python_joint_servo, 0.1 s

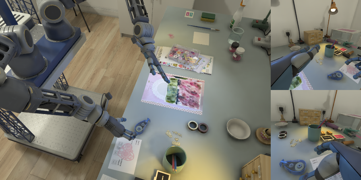R joints 61 66 46 121 0 -37 2, 725 -249 73, 44 51 -74, 76 -65 0, 71, tips 12 -3 105, 19 80 105, 5 81 105, -9 34 55. L joints 42 71 67 105 -46 5 32, 744 -47 177, -17 -75 -64, -97 22 0, 41, tips 57 -74 72, 29 -122 79, 4 -132 82, -19 -122 82. Torso joints 531. Camera 869 -602 817, -19 58 -79, 95 30 -1
right.servo_j([1.062, 1.151, 0.804, 2.108, 0.007, -0.642, 0.034])
right.gripper.move(0.071)
right.move_thumb(0.012, -0.003, 0.105)
right.move_index(0.019, 0.080, 0.105)
right.move_middle(0.005, 0.081, 0.105)
right.move_ring(-0.009, 0.034, 0.055)
left.servo_j([0.739, 1.241, 1.163, 1.831, -0.811, 0.089, 0.560])
left.gripper.move(0.041)
left.move_thumb(0.057, -0.074, 0.072)
left.move_index(0.029, -0.122, 0.079)
left.move_middle(0.004, -0.132, 0.082)
left.move_ring(-0.019, -0.122, 0.082)
torso.move(0.531)

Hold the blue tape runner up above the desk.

right.servo_j([1.057, 1.150, 0.802, 2.109, 0.013, -0.646, 0.034])
right.move_thumb(0.013, -0.003, 0.105)
right.move_index(0.019, 0.081, 0.105)
left.servo_j([0.740, 1.242, 1.164, 1.831, -0.810, 0.092, 0.560])
left.gripper.move(0.040)
left.move_index(0.029, -0.123, 0.079)
left.move_middle(0.004, -0.131, 0.083)
left.move_ring(-0.019, -0.123, 0.079)
